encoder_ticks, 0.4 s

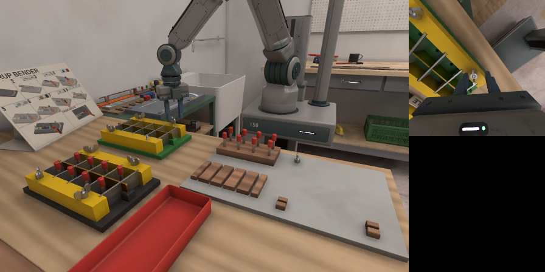R joints 17 30 -39 117 28 42 53, 352 -326 89, 0 0 -100, -81 59 0, 38. Torso joints 504. Base. Camera 1043 167 371, -81 -43 -40, -46 89 -3
2236,2388,1605,3383,2363,2526,2654,38,504,0,0,2048

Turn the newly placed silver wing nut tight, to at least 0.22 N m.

2265,2349,1622,3437,2332,2495,2540,38,504,0,0,2048
